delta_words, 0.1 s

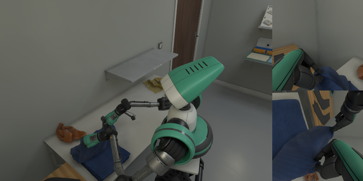R -222 936 1042, -48 77 42, -54 12 -83, 0, tips 9 43 122, 17 55 124, 6 45 63, -10 43 56, -22 42 51. L -348 936 885, -48 77 41, 83 25 50, 0, tips 11 -35 124, 17 -50 125, 7 -45 63, -10 -43 56, -22 -41 51. Base. Camera 1170, -1 53 85, 100 2 0

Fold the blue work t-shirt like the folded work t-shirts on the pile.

R right 19 down 23 near 16 tipaway 0t509519492i503480491m500499501r500500500l501500501 L right 18 down 23 near 17 tipaway 1t506473489i506525487m500500500r500500500l501501501 B500500500
